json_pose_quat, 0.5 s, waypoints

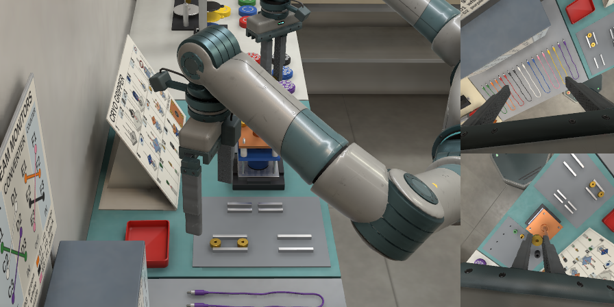R 548 -100 1065, 0 0 -100, 58 82 0, 23. L 452 560 1211, 0 0 -100, 0 -100 0, 128. Base. Camera 105 1450 1979, 27 -77 -58, -94 -34 1
{"right": {"position": [0.548, -0.100, 1.065], "rotation": [0.002, -0.303, -0.953, 0.002], "gripper": 0.023}, "left": {"position": [0.452, 0.560, 1.211], "rotation": [0.000, 1.000, 0.001, -0.001], "gripper": 0.128}, "base": [0.000, 0.000, 0.000]}

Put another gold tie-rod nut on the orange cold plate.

{"right": {"position": [0.519, -0.056, 1.013], "rotation": [0.006, -0.229, -0.973, 0.001], "gripper": 0.013}, "left": {"position": [0.452, 0.560, 1.212]}}
